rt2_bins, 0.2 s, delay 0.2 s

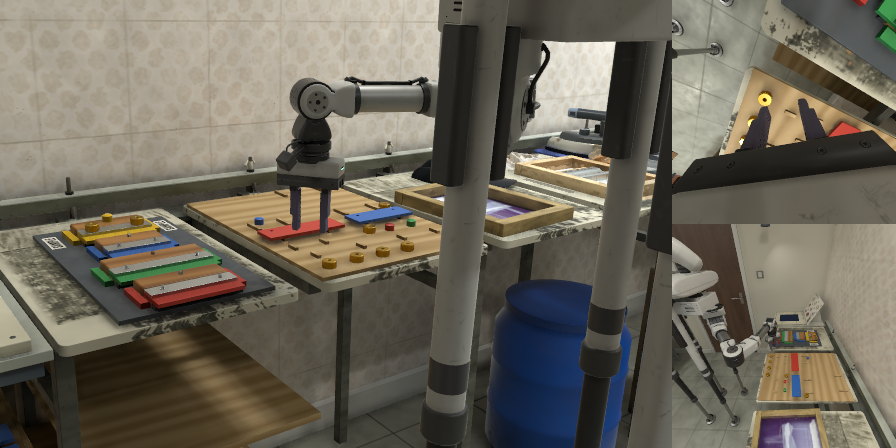R 598 42 88, 2 -1 -100, 76 65 0, 40. Base. Camera -467 753 478, 78 -56 -29, -58 -82 3

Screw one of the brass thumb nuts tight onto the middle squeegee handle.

0 126 126 121 127 127 130 163 128 128 128
